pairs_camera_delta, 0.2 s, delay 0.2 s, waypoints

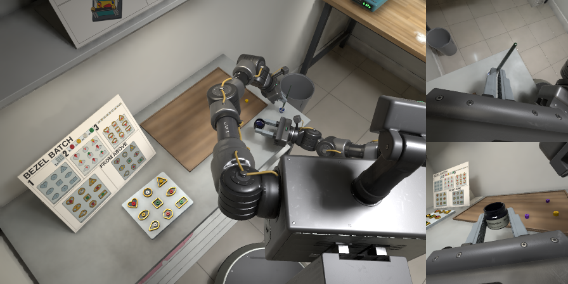R 187 -66 1428, -95 -27 12, 29 -81 50, 42. L 296 -183 1490, 61 33 72, 14 85 -51, 5. Base. Camera 1267, 4 -52 -86

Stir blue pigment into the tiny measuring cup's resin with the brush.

R: position x=+2 y=-1 z=+0 rotation rx=-0.4 ry=+0.4 rz=-0.2 grip=-9 | L: position x=-1 y=-3 z=+1 rotation rx=-0.1 ry=-0.1 rz=+0.2 grip=-5 | base forward=+0 left=+0 turn_left=+0.0
